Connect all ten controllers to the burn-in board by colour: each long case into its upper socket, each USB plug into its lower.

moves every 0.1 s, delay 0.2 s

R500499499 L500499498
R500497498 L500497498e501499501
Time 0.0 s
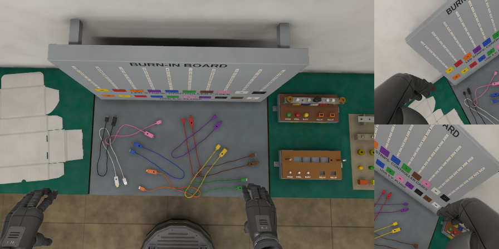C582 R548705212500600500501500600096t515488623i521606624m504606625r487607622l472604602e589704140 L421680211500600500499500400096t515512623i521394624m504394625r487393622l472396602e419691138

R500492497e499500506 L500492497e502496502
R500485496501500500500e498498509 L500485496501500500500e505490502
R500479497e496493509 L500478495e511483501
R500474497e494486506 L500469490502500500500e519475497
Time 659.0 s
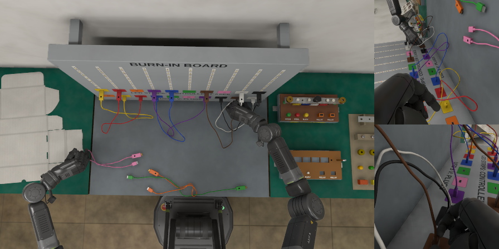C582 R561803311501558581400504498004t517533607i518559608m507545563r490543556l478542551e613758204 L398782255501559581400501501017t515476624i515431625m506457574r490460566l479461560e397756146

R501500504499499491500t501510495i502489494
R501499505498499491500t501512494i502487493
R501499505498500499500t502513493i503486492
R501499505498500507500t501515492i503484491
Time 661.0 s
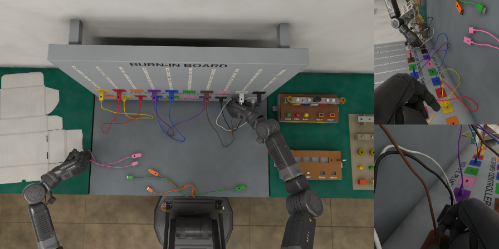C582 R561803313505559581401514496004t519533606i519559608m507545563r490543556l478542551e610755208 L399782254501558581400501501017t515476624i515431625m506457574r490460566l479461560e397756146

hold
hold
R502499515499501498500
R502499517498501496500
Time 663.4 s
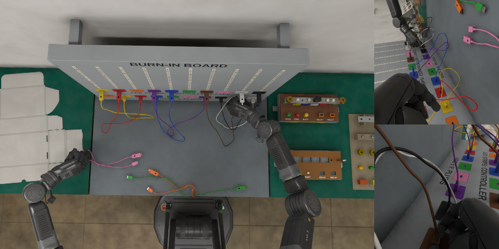C582 R560803315501557582400505498004t518533607i518559609m507545563r490543556l478542551e610757207 L398782255501559581400501501017t515476624i515431625m506457574r490460566l479461560e397756146

Rt501512494i503488493
Rt501514493i503486492
R501500500500500501500t501512494i501488493m500500501r500500501l500500501 L503500501500498500500
Rt500504497i499496496m500499505r500499504l500500503 L507503503501494498500
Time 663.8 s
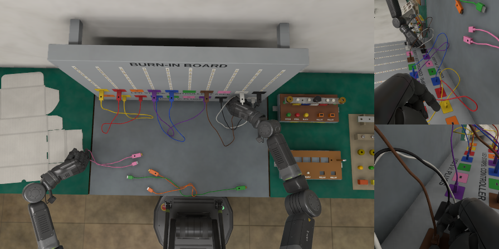C582 R560803315501557582400504498004t518533607i521559609m507545562r490543555l478542551e610757207 L398782255501559581400501501017t515476624i515431625m506457574r490460566l479461560e397756146

R501500501499500500500t500496500i499507498m500499508r500497508l501498506 L511507504501489495500
Rt499494499i498510499m500499510r500498505 L513509505502485494500
R501497495t499493499i498511499l501499504 L512508505503483493500
R502493485t500494500i499506500m500500504r500500502l501499503 L512507505504483493500
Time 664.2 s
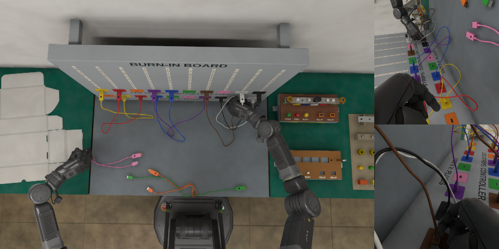C582 R560803315501557582400504498007t518531607i519562607m507544568r490541561l478540555e610757207 L401784256495558581401505491017t515476624i515431625m506457574r490460566l479461560e399758145

R502490472t500498500i500501500l501499504 L511506505504482493500
R502487460499498501500r500500502 L511506504505482493500
R503485451499495501500r500500502l500500501 L510506503505482494500
R506483445499493501500r500500502 L509506503506482494500
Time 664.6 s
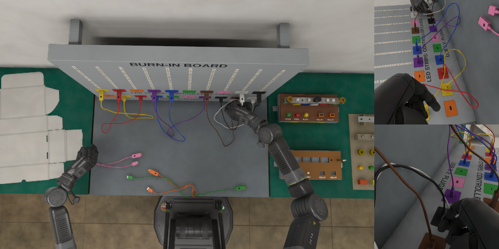C582 R561801308501558582400504498017t517524606i517569607m507544574r490541564l479539560e615756203 L404787258481555581406515468017t515476624i515431625m506457574r490460566l479461560e406765140

R511485442500491501500 L509506504506482494500e521514491
R516487442500489501500 L510506504506482494500e525516493
R520488442499488501500 L510506505506482495500
R522488443499487501500 L510506505507482495500
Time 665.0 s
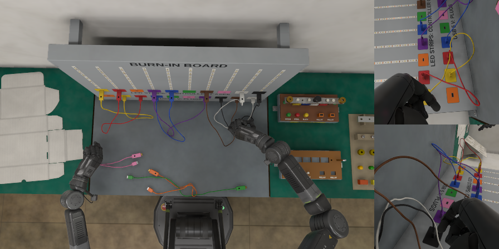C582 R563795286492558581401503488016t517525606i517569608m507544574r490540566l479539560e630753190 L407790260466552579418526448017t515476624i515431625m506457574r490460566l479461560e415771136

R526489445499487502500 L510506505507482496500
R531488448499487502500 L510507505507482496500
R536485458500489501500e523468464 L510507506507483497500
R542482471500490501500e520465472 L510508507507483498500
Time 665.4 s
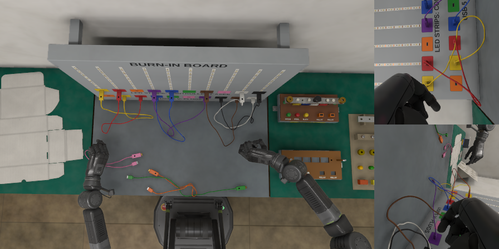C582 R572791264478559578404501472016t517525606i517569608m507544574r490540566l479539560e643745174 L410792261451547573435536433017t515476624i515431625m506457574r490460566l479461560e431780135

R543481484500492501500 L510509507507484498500
R539482495500494501500 L510509506506486498500
R527487501500496500500 L510507504504493499500e522501504
R513493502 L510505501500503500500e489497492
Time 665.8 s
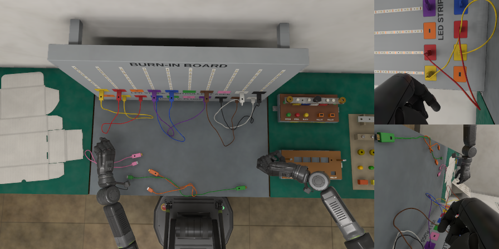C582 R587784253468559574408500460016t517525606i517569608m507544574r490540566l479539560e651732162 L414795263437542565453545425017t515476624i515431625m506457574r490460566l479461560e456788141

R502497501 L510502498498512501500
L510501496496518501500
L511501496496520501500
L512501497496522502500
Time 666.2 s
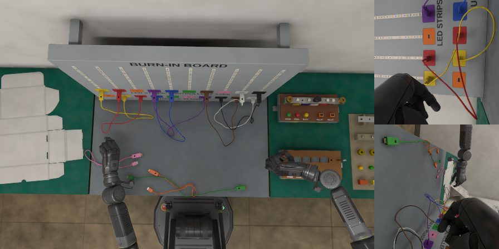C582 R593782253466559573409500458016t517525606i517569608m507544574r490540566l479539560e652729161 L418797264440542569448546427017t515476624i515431625m506457574r490460566l479461560e455787139

L511501498496521502500
L509502498496520502500
L509501499496520502500e408430526
L509502498497520503500e419422540
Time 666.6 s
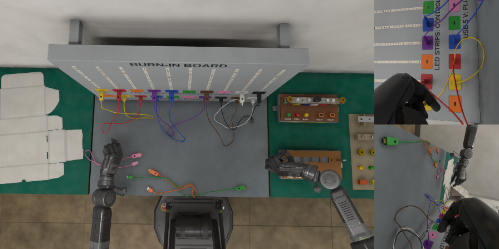C582 R592782253466559574409500458016t517525606i517569608m507544574r490540566l479539560e652729161 L424797263460545580429540442017t515476624i515431625m506457574r490460566l479461560e423776134

R500500501 L509501498497521503500e439425548
L507500498497521503500
L507500498497522504500
L507500497497522504500
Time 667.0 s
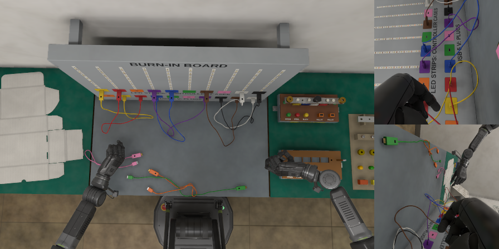C582 R592782253466559574409500458016t517525606i517569608m507544574r490540566l479539560e652729160 L429798262484547587413535465017t515476624i515431625m506457574r490460566l479461560e389743151

L508501497497521504500
L508502497497521504500
L509502497498521504500
L508502497498521504500
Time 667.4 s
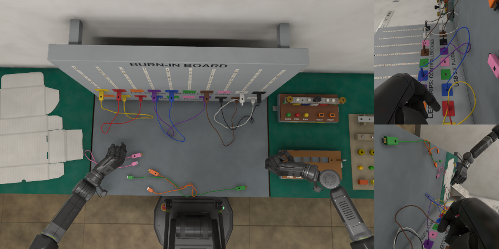C582 R592782253466559574409500458016t517525606i517569608m507544574r490540566l479539560e652729161 L432798261503549587405529487017t515476624i515431625m506457574r490460566l479461560e385733160

L508502497498521504500
L508503498499522504500
L509503498499522504500
L509503498499522505500
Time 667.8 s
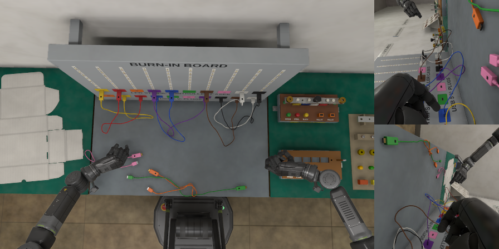C582 R592782253466559574409500458016t517525606i517569608m507544574r490540566l479539560e652729161 L436799260525552582404524514017t515476624i515431625m506457574r490460566l479461560e385730167

L508502498500521505500
L508503498501521505500
L508503498501521504500
L508504498501521504500
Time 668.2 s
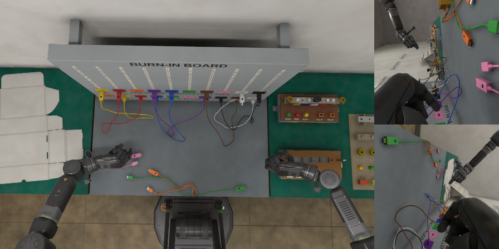C582 R592782253466559574409500458016t517525606i517569608m507544574r490540566l479539560e652729161 L440800259544554572411518541017t515476624i515431625m506457574r490460566l479461560e387732174

L507504498501521504500
L507505498502521504500
L508505498502521504500
L509506497502521504500
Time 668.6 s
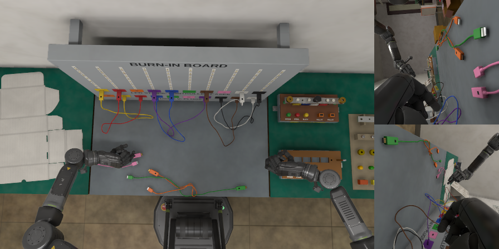C582 R592782253466559574409500458016t517525606i517569608m507544574r490540566l479539560e652729161 L443802257560555558425513565017t515476624i515431625m506457574r490460566l479461560e391736182

L508506497502520504500
L507507497503521503500
L507508497503521503500
L507509498503520503500
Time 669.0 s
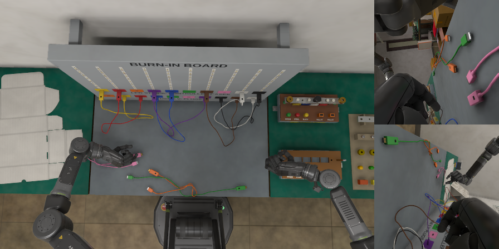C582 R592782253466559574409500458016t517525606i517569608m507544574r490540566l479539560e652729161 L447805255571557541446507584017t515476624i515431625m506457574r490460566l479461560e397738191

L507510497503519503500e519502524
L506510497503517502500e518501521
L506511497503513501500
L506514496
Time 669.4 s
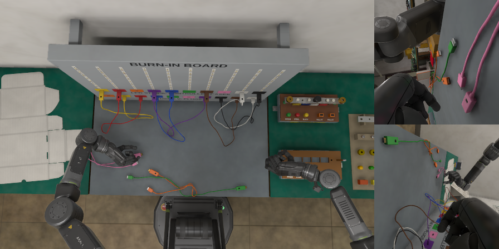C582 R592782253466559573409500458016t517525606i517569608m507544574r490540566l479539560e652729161 L450809254578558523470502596017t515476624i515431625m506457574r490460566l479461560e404741201

L506515495
L503509496500500501500
hold
hold
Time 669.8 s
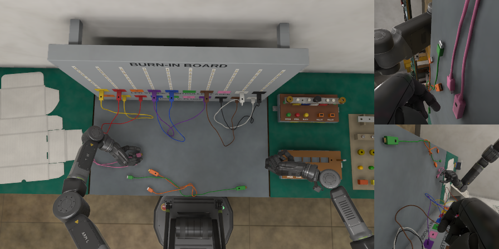C582 R593782253466559573409500458016t517525606i517569608m507544574r490540566l479539560e652729161 L452814252579558517479500598017t515476624i515431625m506457574r490460566l479461560e409743205

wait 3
R499499499
R498499499 L499500500
hold
R499499499 L499499499
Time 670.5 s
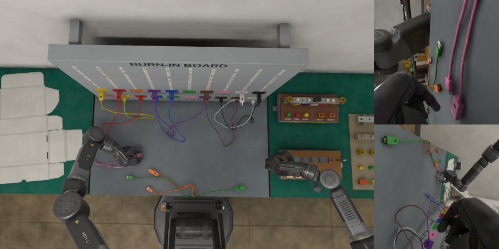C582 R592782253466559574409500458016t517525606i517569608m507544574r490540566l479539560e652729161 L452814252579559518479500598017t515476624i515431625m506457574r490460566l479461560e409743205

L499499499
hold
Lt500498500
L500504500t500497500i500502500
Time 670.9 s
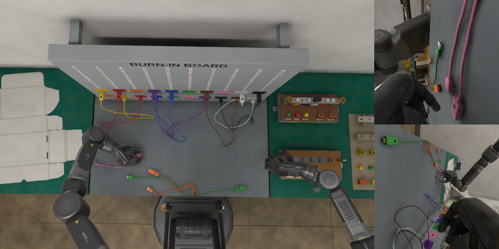C582 R592782253466559573409500458016t517525606i517569608m507544574r490540566l479539560e652729160 L452814252579559518479500598017t515476624i515431625m506457574r490460566l479461560e409743205

L500510500t500489497i501510498m500500498r500500498l500500498
L500514500t500499500i500502500m500500501r499500500l500499500
L500512499t500492498i501507498m500500499r500500499l500500499
L500508499t499505501i499497501m500500501r500500501l500500501
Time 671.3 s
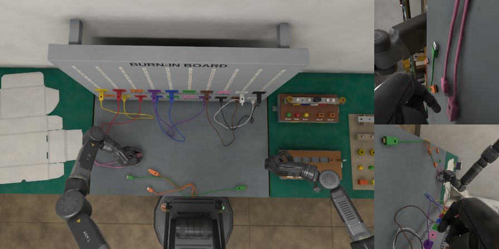C582 R592782253466559574409500458016t517525606i517569608m507544574r490540566l479539560e652729160 L452817252579559518479500598008t515469623i516436624m506457573r490460565l479461559e410744205

hold
Lt500506501i499496501
Lt501502501
hold
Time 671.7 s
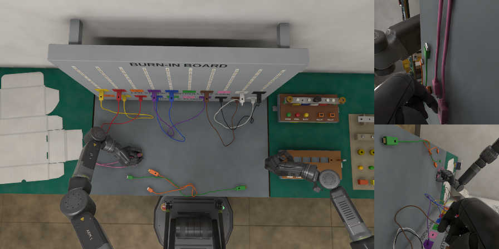C582 R592782253466559573409500458016t517525606i517569608m507544574r490540566l479539560e652729160 L452820252579559517479500598012t514472624i515434625m506457574r490460566l479461560e413746206

L498499499
L494499499
L490499498
L488499497
L488500497
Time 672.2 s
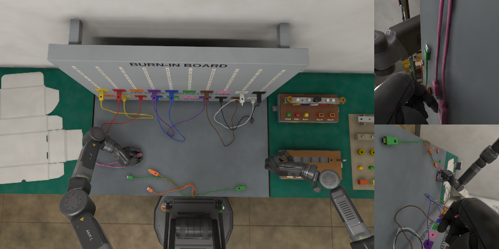C582 R592782253466559574409500458016t517525606i517569608m507544574r490540566l479539560e652729160 L451820252579559517479500598013t515473625i515433625m506457574r490460566l479461560e413746206

L488501497
L488501497
L489500497
L492500498
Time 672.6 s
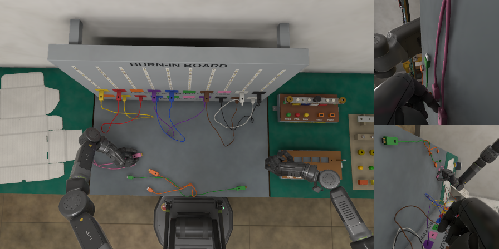C582 R592782253466559574409500458016t517525606i517569608m507544574r490540566l479539560e652729160 L446820251579559518479500598013t515473625i515433625m506457574r490460566l479461560e412746206

L499500499
L504500500i500501500
hold
Lt501500499
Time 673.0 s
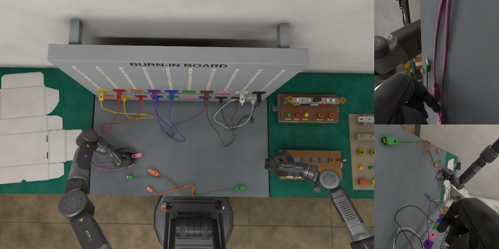C582 R592782253466559574409500458016t517525606i517569608m507544574r490540566l479539560e652729160 L444820251579559518478500598013t515473625i515433625m506457574r490460566l479461560e412746205

L501500500
hold
Lt501499500
Lt500497500i500504500
hold
Lt501496500i501505500
Li501506500
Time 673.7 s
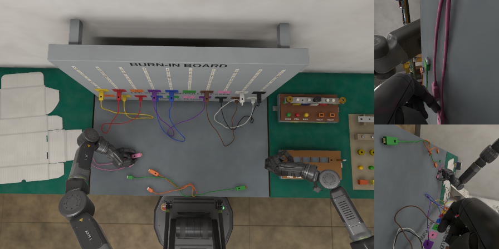C582 R592782253466559574409500458016t517525606i517569608m507544574r490540566l479539560e652729160 L445820251579559518479500598013t515473624i515434625m506457574r490460566l479461560e412746206

Lt500497501i501506500
Li501507500
L500500501500500500500t500496500i501508499
Lt501497499i501506498
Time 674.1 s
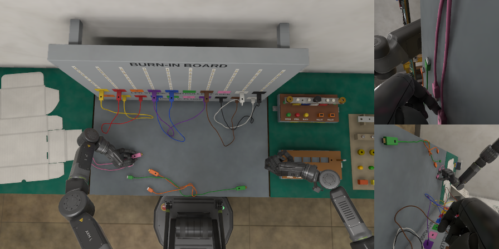C582 R592782253466559574409500458016t517525606i517569608m507544574r490540566l479539560e652729160 L445820250579559517479500598007t515469624i515437626m506457574r490460566l479461560e412746206

Lt501493497i502510496m500500499r500499498l500500499
Lt501488496i502514495m500500497r500500497l501500497
Lt501486496i502514495r500500497
Lm500500497r500500497l501499497
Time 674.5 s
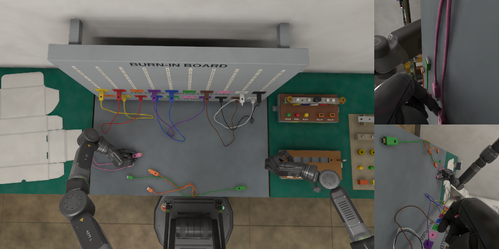C582 R592782253466559574409500458016t517525606i517569608m507544574r490540566l479539560e652729160 L445820251579559517479500598006t515469624i515440626m506457574r490460566l479461559e412746206

Lm500500497r500500497
Lm500500497r500500497l500500498
Lm500500497r500500497l500500498
hold
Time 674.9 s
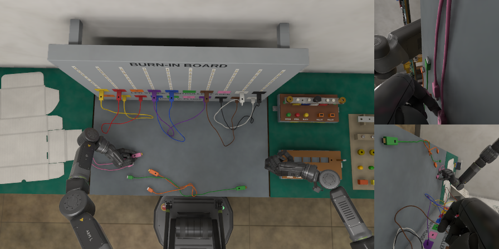C582 R592782253466559574409500458016t517525606i517569608m507544574r490540566l479539560e652729160 L445820251579559517479500598004t515468624i515440626m506456570r490460561l479460556e412746206

Lm500500497r500499497l500499498
hold
Lt502488496m500500497l500499498
hold
Lm500499498r499499499l500499499
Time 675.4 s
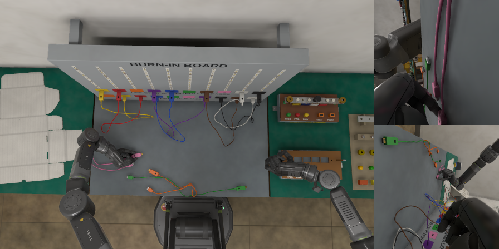C582 R592782253466559574409500458016t517525606i517569608m507544574r490540566l479539560e652729160 L445820251579559517479500598005t515468624i515440626m506456566r490459557l479459553e412746206

hold
hold
L499494500t502484495i503517494r500499500
L499487500t503474490i505526488
L499478500t503472488i505529486
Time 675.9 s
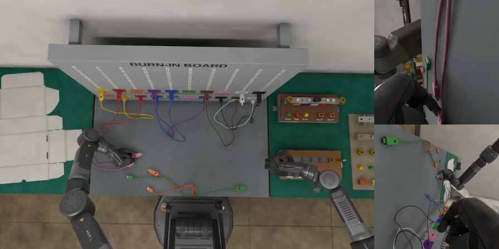C582 R592782253466559574409500458016t517525606i517569608m507544574r490540566l479539560e652729160 L445820251579559517479500598005t515468624i515440626m507455563r490458556l478458551e412746206

L500473499500500499500t502480493i503521492m500500499r500499499
L500468499499498497500t502485496i502515495l500500499
L500464500498496496500
L499460500496494494500t503482494i504519493
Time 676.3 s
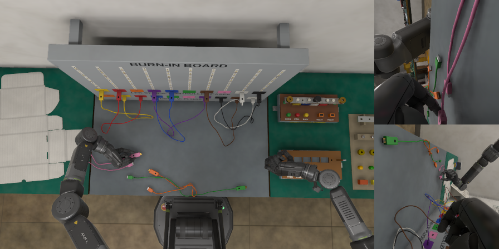C582 R592782253466559573409500458016t517525606i517569608m507544574r490540566l479539560e652729160 L445813251579559517479500598004t515467624i515441625m507455563r490457556l478458551e407742203

L500456499496492492500t502483494i503517493
L502452499495490490500t503480493i503521492
L505448501495489489500t502483494i501517493
L514449504495487488500t503480493i502520492e484485485
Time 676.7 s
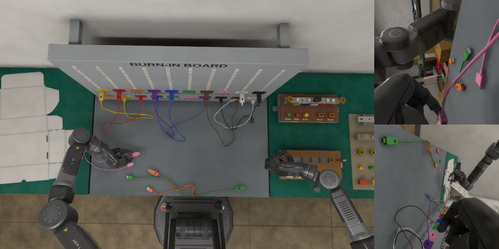C582 R592782253466559573409500458016t517525606i517569608m507544574r490540566l479539560e652729160 L445798251581554521472506596005t515467624i517440626m507455562r490457555l478458550e400736198

L525453507495486487500t504477491i502523490
L538463510496485487500t504473489i503526488
L546472514497484487500t505470487i506529486
L552478516498483488500t505468485i507531484
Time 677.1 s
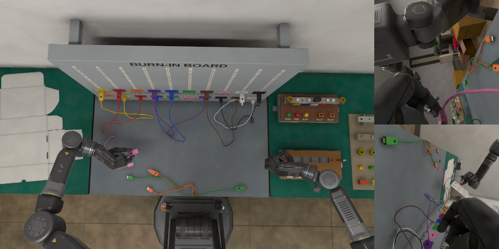C582 R592782253466559574409500458016t517525606i517569608m507544574r490540566l479539560e652729160 L451778253584543532457517589005t515467624i516441626m507455562r490457555l478458550e393730191

L552482516498483490500
L553483515499482492500
L554484516500481495500
L554486516501481498500
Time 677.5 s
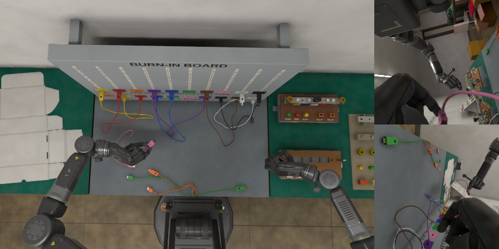C582 R592782253466559574409500458016t517525606i517569608m507544574r490540566l479539560e652729160 L469768260581532549443528577004t516467624i516441625m507455562r490457555l478458550e393732189

L554489518501481501500e510507513
L554495520500481504500e515506521
L554501521499482506500e520504529
L554507522498482508500
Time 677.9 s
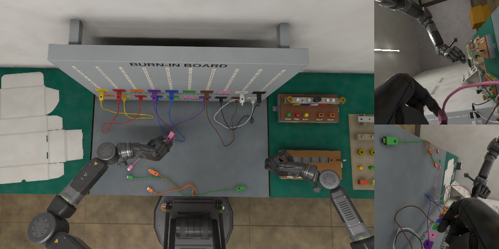C582 R592782253466559574409500458016t517525606i517569608m507544574r490540566l479539560e652729160 L490763267568529568426531560004t516467624i516441626m507455562r490457555l478458550e395735191

L553511523497483510500
L552512524496484512500
L552513524495484512500
L549513523495485512500
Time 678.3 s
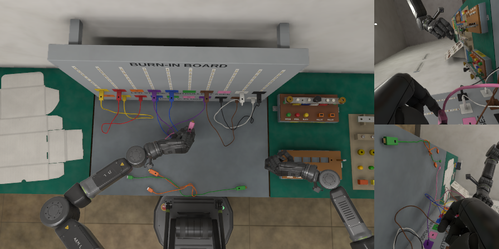C582 R592782253466559573409500458016t517525606i517569608m507544574r490540566l479539560e652729160 L510765276547537580412525540004t516467624i516441626m507455562r490457555l478458550e404735205

L546513522494487512500
L541511522495489510500
L536509521495491508500
L529508521496493507500t503469485
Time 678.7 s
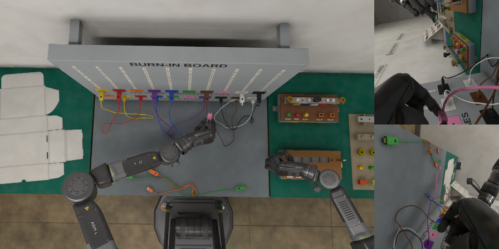C582 R592782253466559573409500458016t517525606i517569608m507544574r490540566l479539560e652729160 L531771287521551583402511518004t516467624i516441626m507455562r490457555l478458550e430720228

L523506522496494506500
L515506522497495504500
L509504520498496502500
L504502517499498501500t503472488i506529486
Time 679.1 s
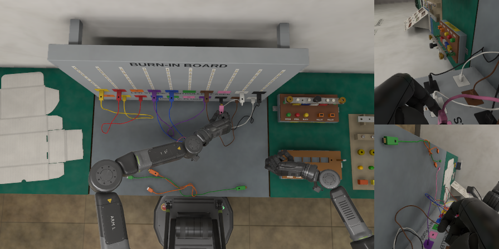C582 R592782253466559573409500458016t517525606i517569608m507544574r490540566l479539560e652729160 L541775294510556582400504509004t516467624i516441625m507455562r490457555l478458550e445715234

L501501513t502479492i504522491
L499500508t501486496i503515495
hold
Lt501485495
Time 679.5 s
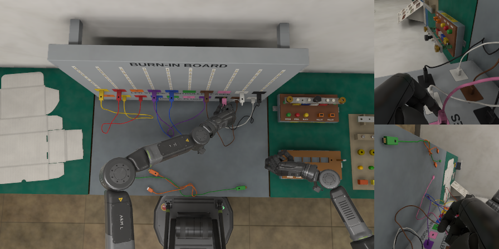C582 R592782253466559573409500458016t517525606i517569608m507544574r490540566l479539560e652729160 L543777302505558581400502505004t515467624i516441626m507455562r490457555l478458550e452713235

hold
hold
hold
hold
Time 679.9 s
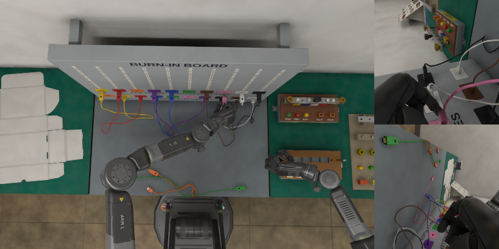C582 R592782253466559573409500458016t517525606i517569608m507544574r490540566l479539560e652729160 L543777303506558581400502505005t515467624i517440626m507455562r490457555l478458550e453713235

L498499499
hold
Lt503485495
hold
hold
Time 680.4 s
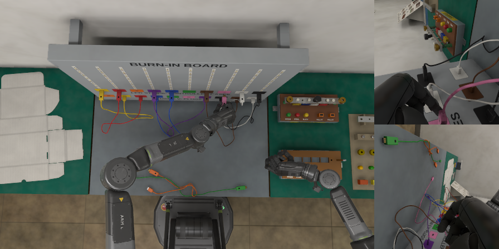C582 R592782253466559573409500458016t517525606i517569608m507544574r490540566l479539560e652729160 L543777303506558581400502505005t515467624i517440626m507455562r490457555l478458550e453713235

L499498501499499498500
L499498504498498497500
L499498506498498496500
L499498505498499496500
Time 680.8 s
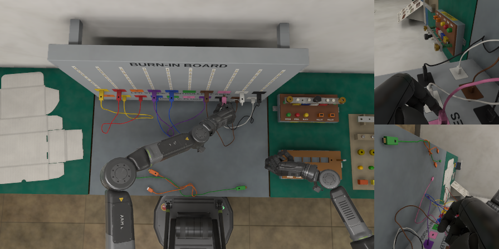C582 R592782253466559573409500458016t517525606i517569608m507544574r490540566l479539560e652729160 L543777303506559581400503505005t515467624i517440626m507455562r490457555l478458550e453714235

L499498504499499497500
L499498504
L500499502500500502500
L500499502500501506500
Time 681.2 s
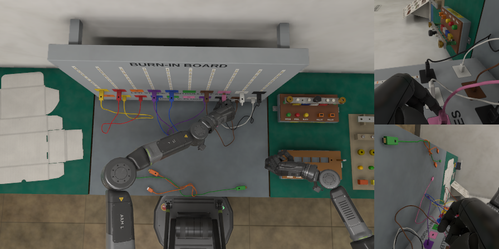C582 R592782253466559573409500458016t517525606i517569608m507544574r490540566l479539560e652729160 L543777305507560579400508503005t515467624i517440626m507455562r490457555l478458550e453715235

L500498503501502509500
L500498503501502509500
L498499503500502501500t503482494i502519493
L496499503499501494500t503478492i503522491
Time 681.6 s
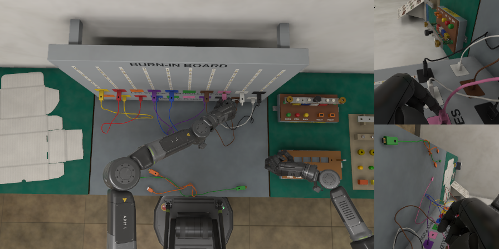C582 R592782253466559574409500458016t517525606i517569608m507544574r490540566l479539560e652729160 L543777306504561579400501504005t516467624i517440626m507455562r490457555l478458550e457710236

L495500504500501497500t502475490i504525489
L497499505500501503500t501473488i503528486
L499498505501500501500t502470487i503532484
L498499506500499496500t502469486i506532484
